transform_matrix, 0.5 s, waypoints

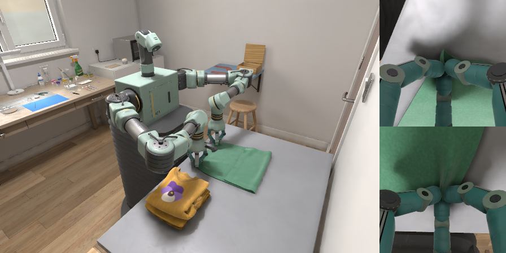R 348 -58 793, 0 0 -100, -46 -89 0, 2, tips 0 -9 142, 8 4 141, -7 3 141. L 335 148 793, 0 1 -100, 45 89 1, 3, tips 0 11 142, 6 -3 141, -9 -3 142. Base. Camera 819 -759 1483, -51 70 -50, 82 58 -2
right matrix: 0.889 -0.458 -0.002 0.348 -0.458 -0.889 0.002 -0.058 -0.003 0.000 -1.000 0.793; gripper: 0.002; thumb: 0.000 -0.009 0.142; index: 0.008 0.004 0.141; middle: -0.007 0.003 0.141
left matrix: -0.892 0.453 0.001 0.335 0.453 0.892 0.006 0.148 0.002 0.005 -1.000 0.793; gripper: 0.003; thumb: 0.000 0.011 0.142; index: 0.006 -0.003 0.141; middle: -0.009 -0.003 0.142
base: 0.000 0.000 0.000

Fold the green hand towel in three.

right matrix: 0.868 -0.476 -0.142 0.323 -0.482 -0.876 -0.004 -0.058 -0.123 0.072 -0.990 0.815; gripper: 0.009; thumb: 0.000 0.007 0.133; index: -0.013 -0.008 0.126; middle: 0.014 -0.007 0.126
left matrix: -0.869 0.473 -0.146 0.314 0.477 0.879 0.005 0.147 0.131 -0.065 -0.989 0.816; gripper: 0.008; thumb: 0.000 -0.005 0.133; index: -0.014 0.008 0.126; middle: 0.013 0.008 0.126
